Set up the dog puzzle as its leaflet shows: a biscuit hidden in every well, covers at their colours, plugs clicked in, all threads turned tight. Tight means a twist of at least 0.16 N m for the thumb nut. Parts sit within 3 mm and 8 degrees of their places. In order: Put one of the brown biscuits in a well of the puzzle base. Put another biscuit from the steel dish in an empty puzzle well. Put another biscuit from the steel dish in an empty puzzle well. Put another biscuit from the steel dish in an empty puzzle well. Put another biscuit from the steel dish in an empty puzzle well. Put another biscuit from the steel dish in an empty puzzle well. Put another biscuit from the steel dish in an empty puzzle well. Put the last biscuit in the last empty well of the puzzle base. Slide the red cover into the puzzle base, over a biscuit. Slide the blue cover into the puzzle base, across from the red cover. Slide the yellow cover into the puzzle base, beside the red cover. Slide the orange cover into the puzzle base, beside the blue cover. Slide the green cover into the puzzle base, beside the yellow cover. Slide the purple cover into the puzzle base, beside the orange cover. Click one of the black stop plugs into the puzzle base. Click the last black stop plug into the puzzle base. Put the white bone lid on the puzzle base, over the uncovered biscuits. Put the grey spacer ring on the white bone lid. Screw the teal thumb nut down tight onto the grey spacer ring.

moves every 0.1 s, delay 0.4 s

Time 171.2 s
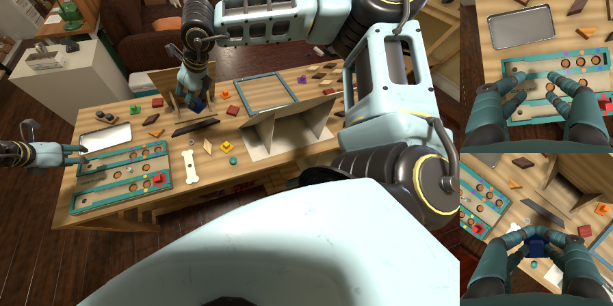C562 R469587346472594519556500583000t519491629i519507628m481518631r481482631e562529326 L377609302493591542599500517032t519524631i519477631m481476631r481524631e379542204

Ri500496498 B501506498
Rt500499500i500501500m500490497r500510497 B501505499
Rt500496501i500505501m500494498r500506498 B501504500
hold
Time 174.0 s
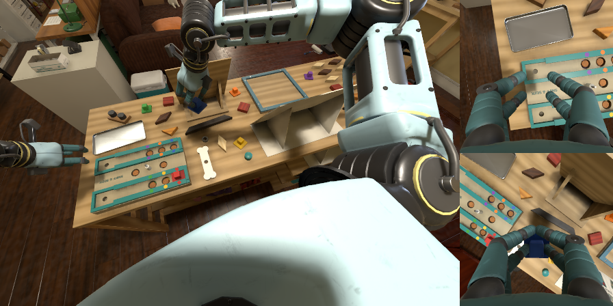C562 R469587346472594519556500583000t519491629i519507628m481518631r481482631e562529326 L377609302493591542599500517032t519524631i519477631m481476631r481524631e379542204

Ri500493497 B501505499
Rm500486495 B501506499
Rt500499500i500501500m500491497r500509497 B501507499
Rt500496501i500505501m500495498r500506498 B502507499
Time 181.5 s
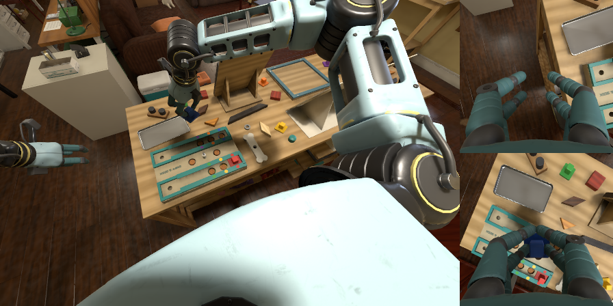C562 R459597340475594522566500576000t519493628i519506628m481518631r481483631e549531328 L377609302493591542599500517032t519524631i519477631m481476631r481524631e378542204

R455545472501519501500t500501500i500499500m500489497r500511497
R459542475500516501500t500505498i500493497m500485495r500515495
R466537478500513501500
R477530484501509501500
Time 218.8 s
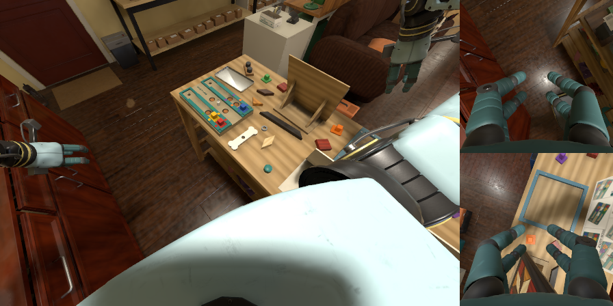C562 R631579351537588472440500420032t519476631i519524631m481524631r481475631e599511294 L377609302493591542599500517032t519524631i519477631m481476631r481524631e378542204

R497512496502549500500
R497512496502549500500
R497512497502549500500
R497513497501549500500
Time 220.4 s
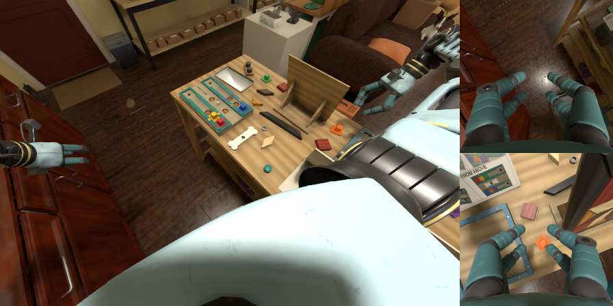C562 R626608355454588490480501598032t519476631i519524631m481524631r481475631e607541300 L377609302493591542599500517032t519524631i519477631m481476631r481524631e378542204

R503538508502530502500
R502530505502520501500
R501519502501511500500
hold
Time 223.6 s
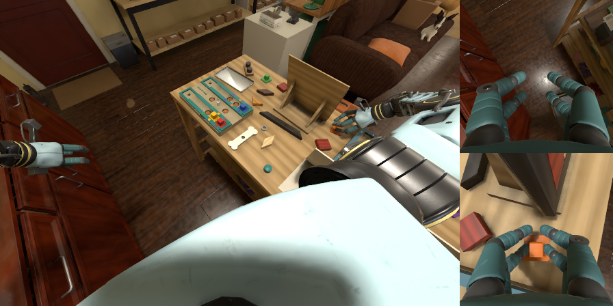C562 R628641363456585529554500584005t519489629i519510628m481518631r481482631e609555297 L377609302493591542599500517032t519524631i519477631m481476631r481524631e378542204

R487462480499485497500
R478454463497474494500
R469452447496464491500
R463454436496458488500
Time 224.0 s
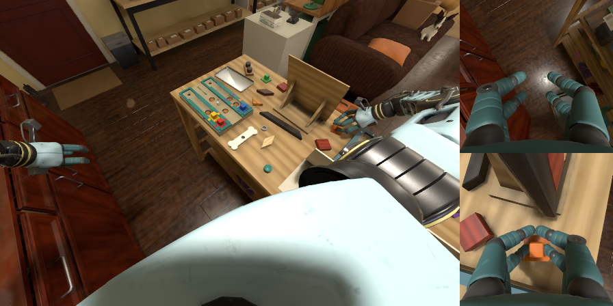C562 R627638362455585528553500585000t519491628i519506627m481518631r481482631e609551297 L377609302493591542599500517032t519524631i519477631m481476631r481524631e378542204

R458456431497456484500e467414483
R457457432498457481500
R462464444500465481500
R469471457501474483500
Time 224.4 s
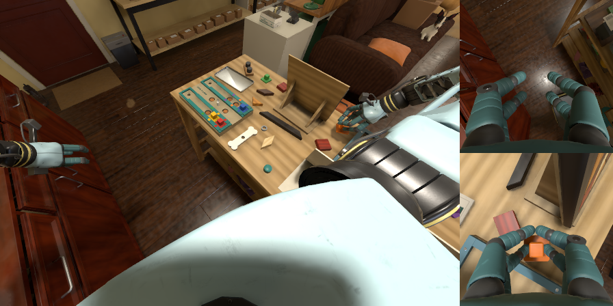C562 R619623348458590510520498598000t519491628i519506627m481518631r481482631e604524297 L377609302493591542599500517032t519524631i519477631m481476631r481524631e378542204

R474477467501481485500e475462469
R477480471502484487500e505480442
R474482476503482487500e529500423
R460484484505474489500e533512432
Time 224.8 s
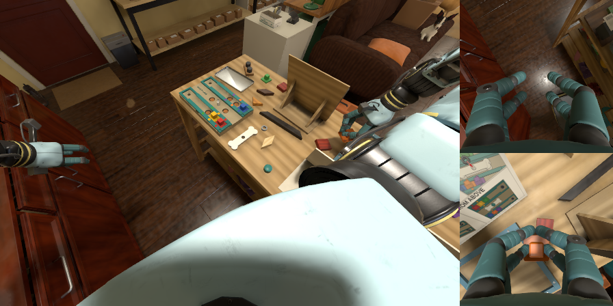C562 R607611329478597497479498598000t519491628i519506627m481518631r481482631e591499290 L377609302493591542599500517032t519524631i519477631m481476631r481524631e378542204

R446488496505467492500e525515462
R436495511501463499500e520519501
R433503524495462505500e520526533
R435509533490464509500e521538555
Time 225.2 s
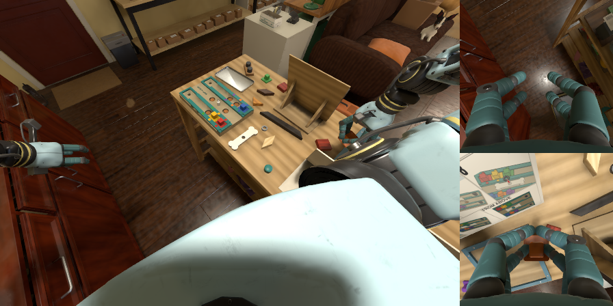C562 R597605320493600497458500591000t519491628i519506627m481518631r481482631e595495268 L377609302493591542599500517032t519524631i519477631m481476631r481524631e378542204

R438513538487466511500e519551567
R442514538486469511500e515564571
R445515537486471510500e509581570
R454513532488477508500e501579559
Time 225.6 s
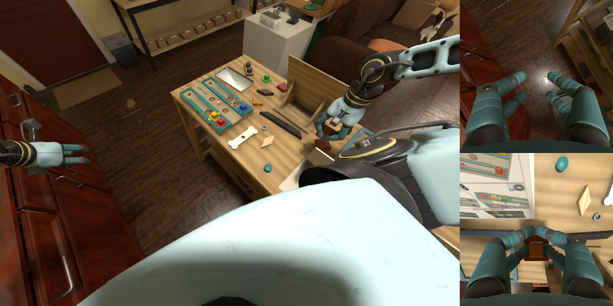C562 R576605326494599491424502565000t519491628i519506627m481518631r481482631e602503275 L377609302493591542599500517032t519524631i519477631m481476631r481524631e378542205

R466511526490483506500e490554546
R475509520492487504500e475517539
R476508517493488503500e461492539
R473508517493488503500e450483540
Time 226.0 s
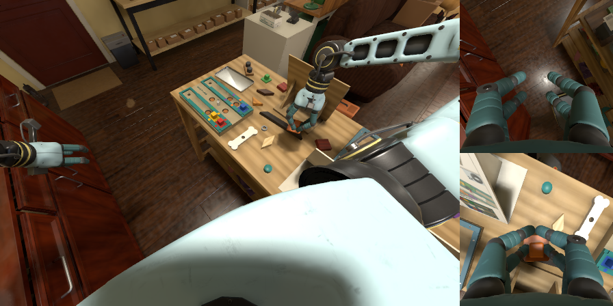C562 R556610337491595471406501534000t519491628i519506627m481518631r481482631e604526298 L377609302493591542599500517032t519524631i519477631m481476631r481524631e378542204

R467511522491485503500e436488544
R461514528489482503500
R461515527490482502500
R466515521492485502500
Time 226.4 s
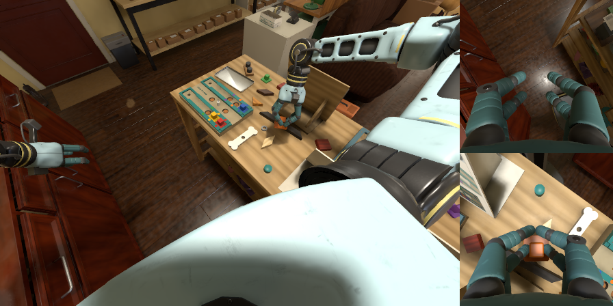C562 R549612344493592460402501519000t519491628i519506627m481518631r481482631e594528311 L377609302493591542599500517032t519524631i519477631m481476631r481524631e378542204

R478510511495491502500
R489505504
hold
hold
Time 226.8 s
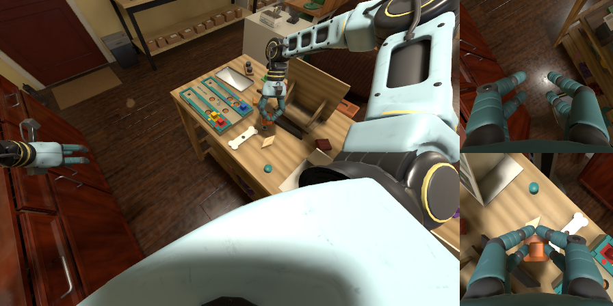C562 R537616352501586449400501500000t519491628i519506627m481518631r481482631e572530324 L377609302493591542599500517032t519524631i519477631m481476631r481524631e379542203

hold
hold
hold
hold
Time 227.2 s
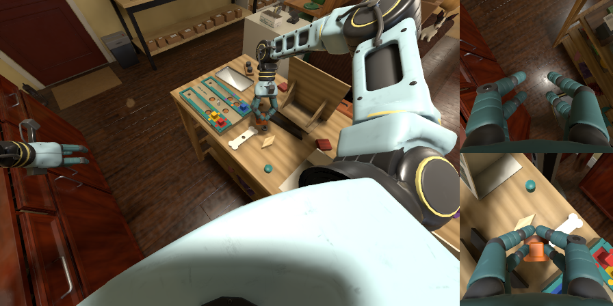C562 R534618354502585447400500496000t519491628i519506627m481518631r481482631e567532326 L377608302493590542599500517032t519524631i519477631m481476631r481524631e378542204

hold
hold
B502501500
B509503501
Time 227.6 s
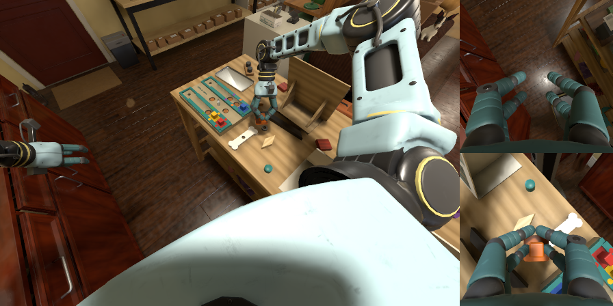C562 R534618354502585447400500496000t519491628i519506627m481518631r481482631e567532326 L377609302493591542599500517032t519524631i519477631m481476631r481524631e378542203

B518505502
B527508502
B535511503
B542514503
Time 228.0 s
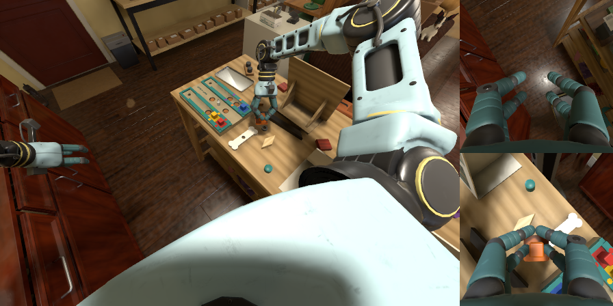C562 R534618354502585447400500497000t519491628i519506627m481518631r481482631e566532327 L377608302492590542599500517032t519524631i519477631m481476631r481524631e377542205

B546515504
B549516504
B551517505
B551517505
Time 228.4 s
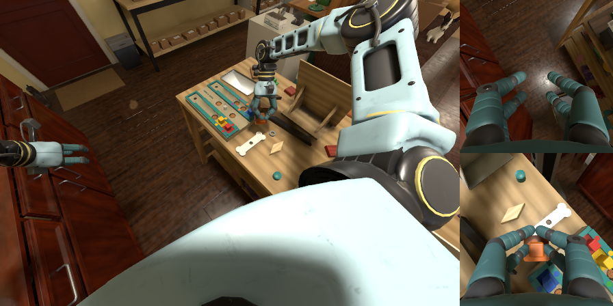C562 R534618354502585447400500496000t519491628i519506627m481518631r481482631e566532326 L377608302493591542599500517032t519524631i519477631m481476631r481524631e378542204

B549515504
B544514504
B538512503
B531510503
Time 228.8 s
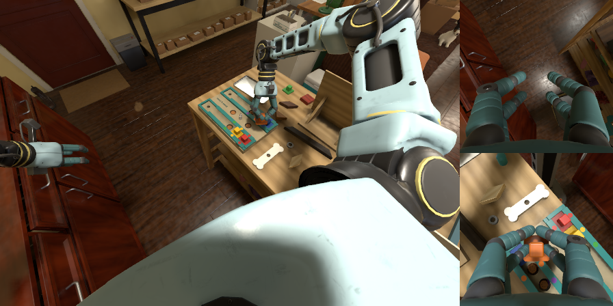C562 R534618354502585447400500496000t519491628i519506627m481518631r481482631e567532326 L377608302493591542599500517032t519524631i519477631m481476631r481524631e378542204

B523507502
B514505501
hold
hold
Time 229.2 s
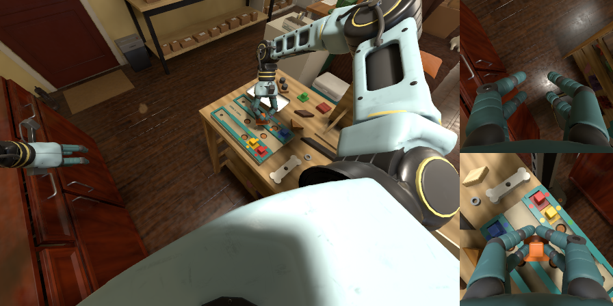C562 R535618353502585447400500496000t519491628i519506627m481518631r481482631e568531325 L377609301493591542599500517032t519524631i519477631m481476631r481524631e379542202

hold
hold
hold
hold
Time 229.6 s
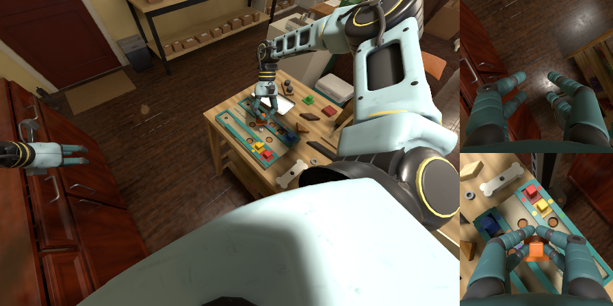C562 R535618353502585447400500496000t519491628i519506627m481518631r481482631e568531325 L377608301493591542599500517032t519524631i519477631m481476631r481524631e379542203

R500500499
hold
hold
hold
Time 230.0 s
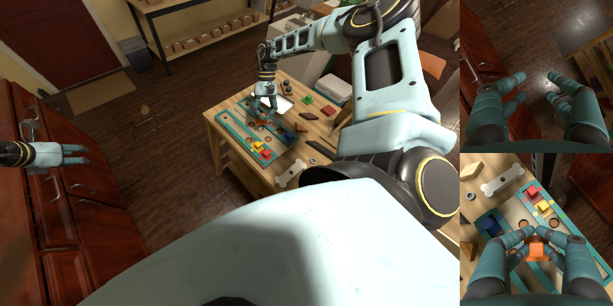C562 R534618354502585447400500497000t519491628i519506627m481518631r481482631e567532326 L377609302493591542599500517032t519524631i519477631m481476631r481524631e378542204

hold
hold
hold
hold
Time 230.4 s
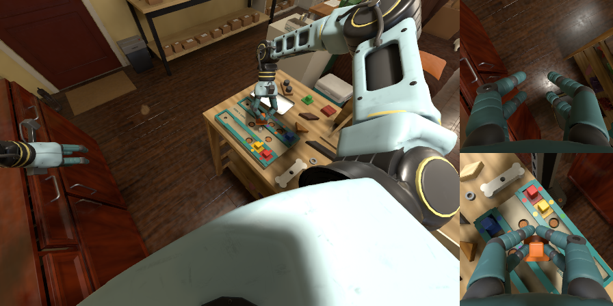C562 R534618354502585447400500496000t519491628i519506627m481518631r481482631e567532326 L377608302493590542599500517032t519524631i519477631m481476631r481524631e378542204

hold
hold
hold
hold
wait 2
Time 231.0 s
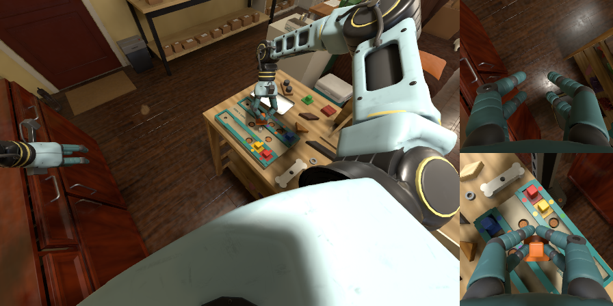C562 R534618354502585447400500496000t519491628i519506627m481518631r481482631e567532326 L377608302493591542599500517032t519524631i519477631m481476631r481524631e378542203

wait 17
Re490494501
Re483489501
Re477486501
R501495500500497500500
R501487502500491500500
R503479504499481500500e494498500
R503471507499470499500e495501501
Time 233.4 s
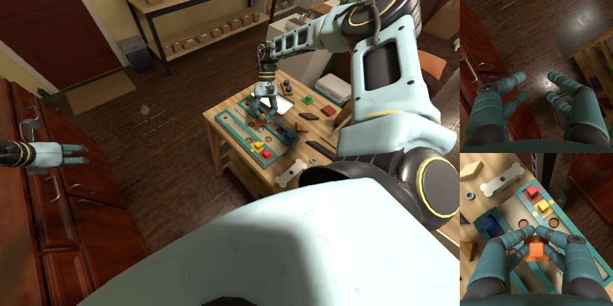C562 R534618354502585447400500496000t519491628i519506627m481518631r481482631e563529326 L377609302493591542599500517032t519524631i519477631m481476631r481524631e378542203

R508469508501461500500e498495499
R515471506504456502500e508487494
R529480500510456506500e534479484
R546492492517459512500
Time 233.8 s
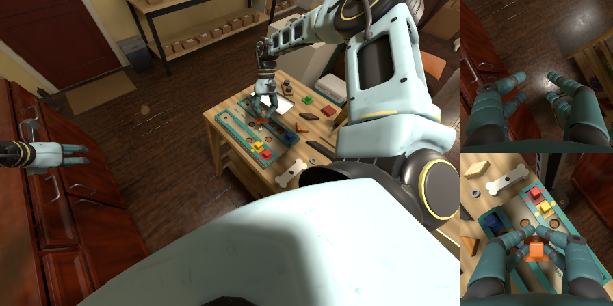C562 R535614355509585447401499483000t519491628i519506627m481518631r481482631e561527326 L377608302493591542599500517032t519524631i519477631m481476631r481524631e378542203

R550502487518466516500
R542508486515475516500
R530510489511483513500
R523511492508488511500
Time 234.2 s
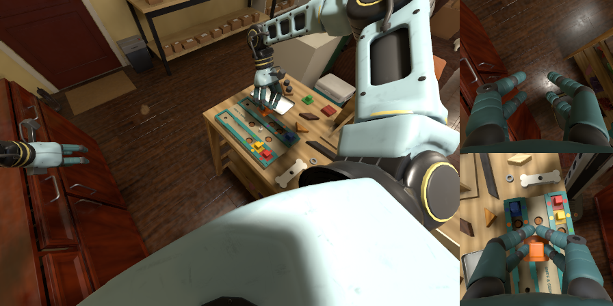C562 R542605357528588462421499439000t519491628i519506627m481518631r481482631e572520321 L377609302493591542599500517032t519524631i519477631m481476631r481524631e379542203

R522510494507491510500
R523509493507492509500
R522511495507489510500e537539471
R518518505506477510500e525535480
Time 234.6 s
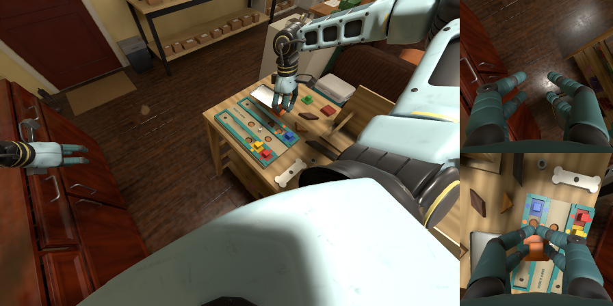C562 R555608355519597486441500419000t519491628i519506627m481518631r481482631e592523310 L377608302493590542599500517032t519524631i519477631m481476631r481524631e377542204

R511523517504467510500e514542492
R502520525502467504500e504577501 Le500501502
R494514526501474499500e492600506
R488509524500481495500e478592513
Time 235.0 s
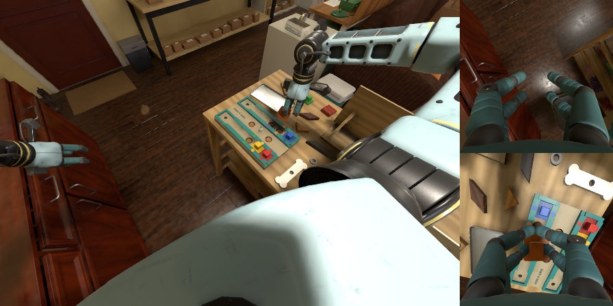C562 R563611353508600495451500413000t519491628i519506627m481518631r481482631e606534299 L377608302493591542599500517032t519524631i519477631m481476631r481524631e378542204

R484507522500484493500e468567519
R481505521500483492500e465543523
R470506530501478488500e451536532
R455507544502471482500
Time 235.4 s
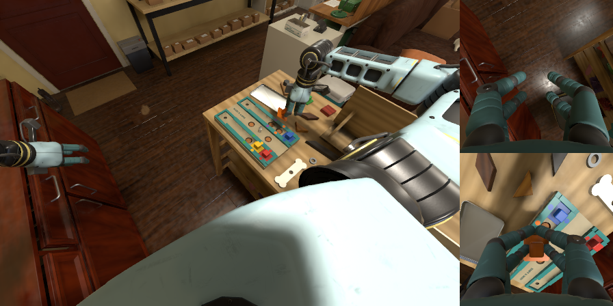C562 R563618362503600499485500401000t519491628i519506627m481518631r481482631e605560301 L377608302493591542599500517032t519524631i519477631m481476631r481524631e378542204

R441508554505465477500e421515547
R433508558508462475500e419498544
R437509553511464476500r500512496e428490534
R446510544512468479500e439488523
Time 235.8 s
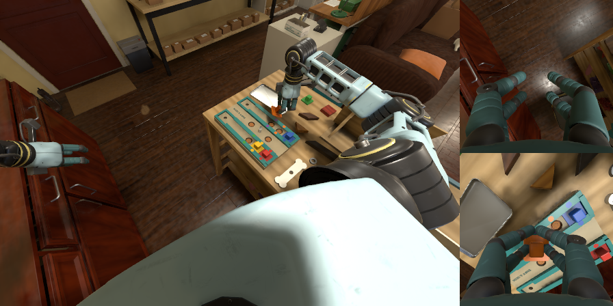C562 R556620371513599500507500400000t519491628i519506627m481518631r481482631e590574311 L377608302493590542599500517032t519524631i519477631m481476631r481524631e378542204

R460512532511475484500e454492513
R473514522509482490500
R486513513506490495500
hold
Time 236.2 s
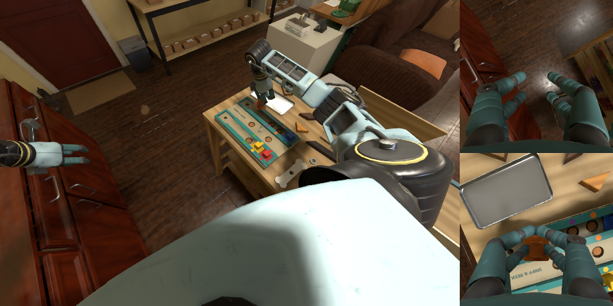C562 R536624389535592517546499411000t519491628i519506627m481518631r481482631e565573323 L377609302493591542599500517032t519524631i519477631m481476631r481524631e379542203

hold
hold
R501500498
hold
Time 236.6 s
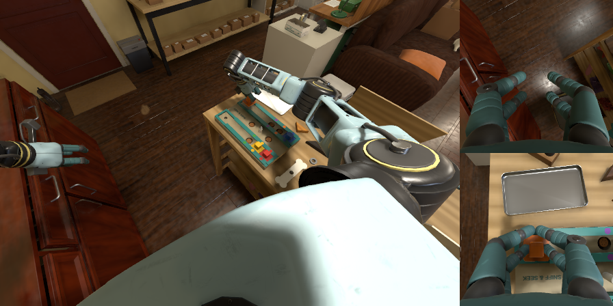C562 R526628398541585532563499422000t519491628i519506627m481518631r481482631e557573325 L377609302493590542599500517032t519524631i519477631m481476631r481524631e378542203

hold
hold
hold
hold
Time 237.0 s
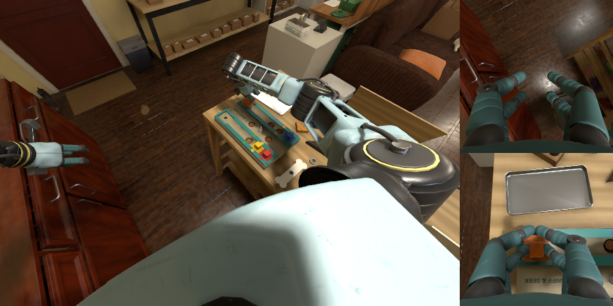C562 R526629398541585534563500423000t519491628i519506627m481518631r481482631e557573324 L377609302493591542599500517032t519524631i519477631m481476631r481524631e378542203

hold
R502500499
hold
hold
R501499499
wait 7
R500501498504501495500
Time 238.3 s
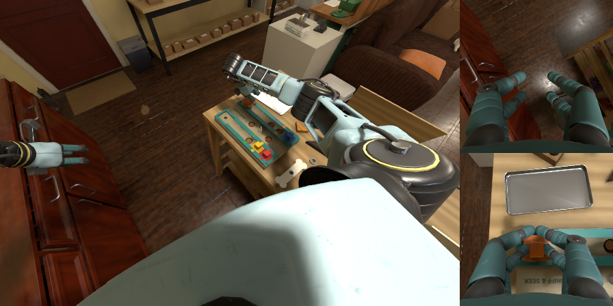C562 R526629398541585534563500423000t519491628i519506627m481518631r481482631e557573324 L377609302493591542599500517032t519524631i519477631m481476631r481524631e378542203

R499503497508501490500e489498502
R498505497507501491500
R499505497
R498504497502500498500e495496502
R498502496e496495503
R499501497499500502500
R501501499496500505500
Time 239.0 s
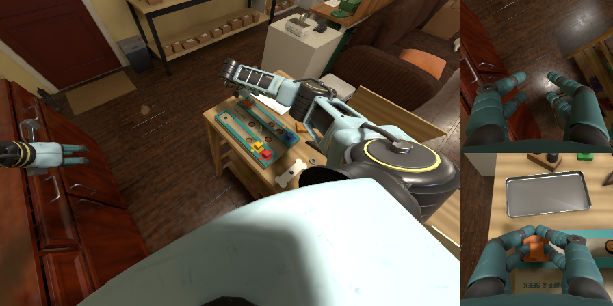C562 R526630398548579539563500422000t519491628i519506627m481518631r481482631e555573325 L377609302493591542599500517032t519524631i519477631m481476631r481524631e378542203

R503503501494500507500
R504505501493500508500
R504505500
R504504499498500504500
